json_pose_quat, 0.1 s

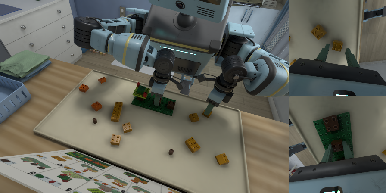R 405 -22 31, 1 0 -100, 100 1 1, 31. L 381 206 49, -1 -1 -100, -93 36 1, 52. Base. Camera 888 47 552, -67 -18 -72, -32 94 6
{"right": {"position": [0.405, -0.022, 0.031], "rotation": [0.003, 0.705, 0.710, 0.002], "gripper": 0.031}, "left": {"position": [0.381, 0.206, 0.049], "rotation": [0.007, 0.566, -0.825, 0.001], "gripper": 0.052}, "base": [0.000, 0.000, 0.000]}

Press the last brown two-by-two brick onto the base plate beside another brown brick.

{"right": {"position": [0.405, -0.022, 0.028], "rotation": [0.003, 0.704, 0.710, 0.001], "gripper": 0.000}, "left": {"position": [0.382, 0.206, 0.042], "gripper": 0.046}}
